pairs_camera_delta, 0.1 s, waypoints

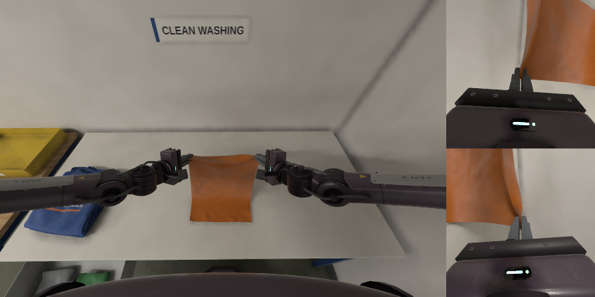R 136 35 643, -35 -26 90, -1 -96 -28, 4. L -127 35 643, 44 -25 86, 0 96 28, 3. Base. Head 0 50. Camera 1644, 0 -64 -77

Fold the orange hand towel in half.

R: position x=-2 y=-1 z=+6 rotation rx=-0.1 ry=+0.0 rz=-0.1 grip=-4 | L: position x=-1 y=-1 z=+6 rotation rx=-0.1 ry=+0.0 rz=+0.0 grip=-3 | base forward=+0 left=+0 turn_left=+0.0
